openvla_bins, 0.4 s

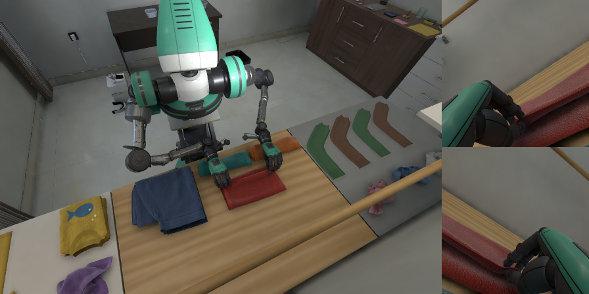R 30 177 997, 31 91 29, 28 20 -94, 0, tips 17 37 124, 26 51 126, 4 53 126, -13 53 122, -29 54 110. L 253 113 1049, 13 96 24, -28 -20 94, 1, tips 18 -38 124, 23 -55 127, 4 -52 126, -13 -52 122, -29 -55 110. Base. Camera 1738, 1 -61 -80

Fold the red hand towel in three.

125 118 128 160 118 136 128 127 107 130 127 145 127 128 141 127 128 138 127 130 141 126 125 118 128 159 119 136 129 127 149 130 128 110 128 128 113 127 129 115 127 130 117 127 128 128 128
